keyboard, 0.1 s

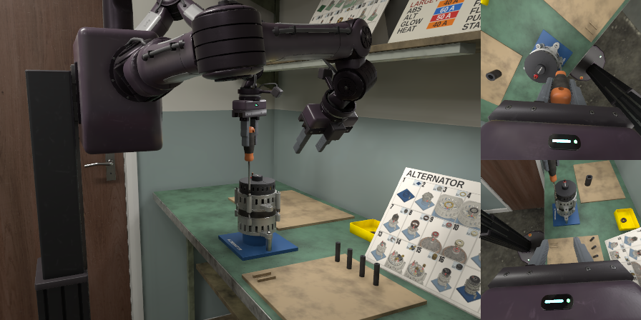R 158 128 920, -28 71 65, 92 0 40, 50. L 27 149 1182, 0 100 0, -58 0 -81, 32. Base. Camera 494, 0 17 99, 100 0 0

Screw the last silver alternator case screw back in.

L> e12 x8
